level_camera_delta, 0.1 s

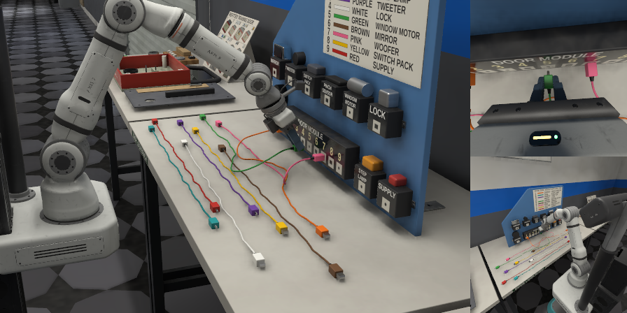R 165 532 1552, 50 85 16, 31 0 -95, 17. Base. Camera 604, 0 34 94, 100 1 0

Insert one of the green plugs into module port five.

R510500503500500500483 B500500500
